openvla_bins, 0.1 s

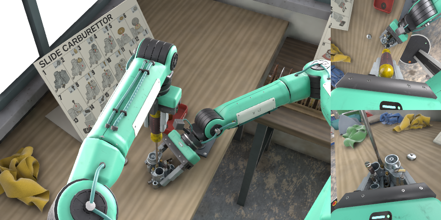R -25 179 1206, -74 67 4, -55 -63 55, 75. L -25 34 1027, -3 71 71, 93 27 -23, 31. Base. Camera 1053, -1 -65 -76

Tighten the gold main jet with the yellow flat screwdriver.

128 128 128 128 128 128 151 127 128 128 129 152 157 0 128 128 128
